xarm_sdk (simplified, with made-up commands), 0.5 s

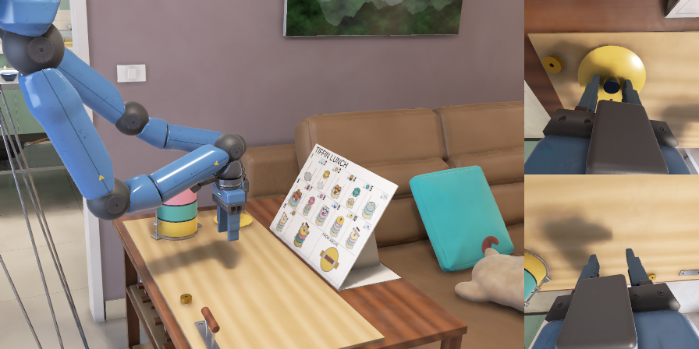R 519 -141 918, 0 0 -100, 7 -100 0, 51. L 649 157 835, 0 0 -100, -20 -98 0, 43. Base. Camera 3 -1484 1539, 39 87 -31, 91 -40 3
right.set_servo_cartesian([518.6, -141.1, 917.5, -179.9, -0.2, 4.1])
right.set_gripper_position(459)
left.set_servo_cartesian([648.7, 156.7, 834.5, 180.0, 0.3, -11.3])
left.set_gripper_position(387)
base.move(0.0, 0.0, 0.0)

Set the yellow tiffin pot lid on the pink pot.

right.set_servo_cartesian([518.7, -141.1, 917.4, -179.9, -0.2, 4.1])
left.set_servo_cartesian([649.2, 156.5, 834.4, 180.0, 0.2, -11.3])
left.set_gripper_position(170)
base.move(0.2, 0.0, 0.0)
